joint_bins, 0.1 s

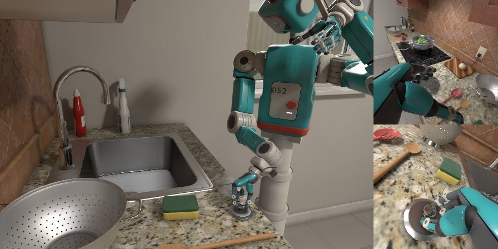R joints 20 -1 -45 74 -34 -78 121, 372 -32 193, 43 19 -88, 46 -89 3, 9, tips 10 19 82, 10 47 83, 4 29 49, -7 26 44, -14 26 40. L joints 83 29 -32 122 49 -109 115, 358 61 617, 46 -69 -56, -82 -57 4, 63, tips 10 8 81, 14 -69 82, 3 -70 83, -8 -70 80, -19 -69 68. Torso joints 530. Camera 951 111 612, -83 -46 -31, -49 87 2

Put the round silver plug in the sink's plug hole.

128 128 128 128 128 128 128 0 129 134 126 130 118 126 128 128 127 128 128 128 128 128 127 128 128 128 128 128 128 128 255 128 128 128 128 128 128 128 128 128 128 128 128 128 128 128 128
